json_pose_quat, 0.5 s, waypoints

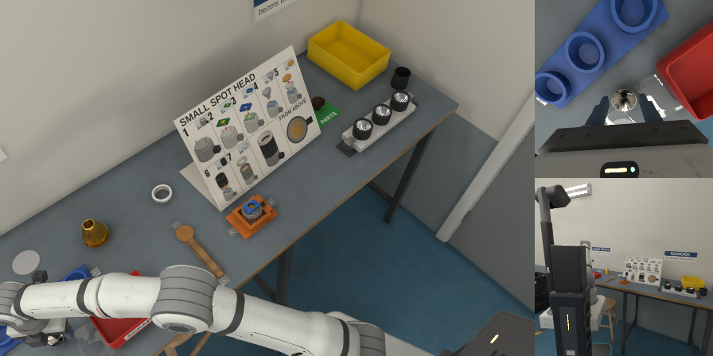R 695 234 41, 1 0 -100, -83 -55 -1, 54. Base. Camera 134 287 1120, 24 -51 -83, -90 -43 1
{"arm": {"position": [0.695, 0.234, 0.041], "rotation": [0.004, -0.881, 0.474, -0.004], "gripper": 0.054}, "base": [0.000, 0.000, 0.000]}

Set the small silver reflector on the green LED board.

{"arm": {"position": [0.696, 0.234, 0.040], "gripper": 0.048}}
